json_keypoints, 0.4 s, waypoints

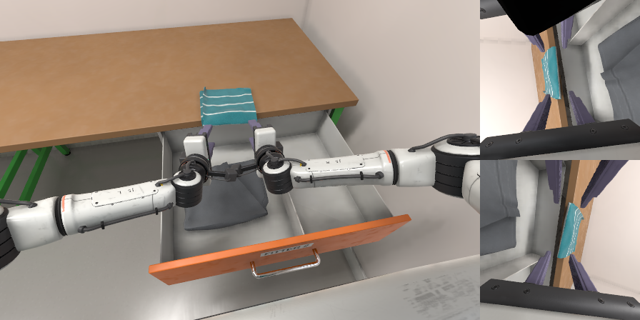R 617 -152 823, 92 -2 -40, 40 0 92, 47. L 619 -15 826, 89 -24 -39, -39 2 -92, 47. Base. Head -11 53. Camera 143 -15 1322, 59 -12 -80, -20 -98 0
{"right": {"points": [506.9, -149.5, 870.7, 603.6, -152.3, 792.2, 630.2, -152.6, 853.4]}, "left": {"points": [511.8, 12.9, 872.2, 605.7, -14.8, 795.2, 632.0, -16.0, 856.7]}, "base": [0.0, 0.0, 0.000], "head": [-0.200, 0.920]}

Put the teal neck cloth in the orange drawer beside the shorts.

{"right": {"points": [529.3, -150.4, 827.9, 639.4, -153.3, 769.7, 653.6, -153.3, 835.0]}, "left": {"points": [537.5, 6.5, 829.9, 643.2, -26.9, 773.1, 657.1, -27.5, 838.4]}}
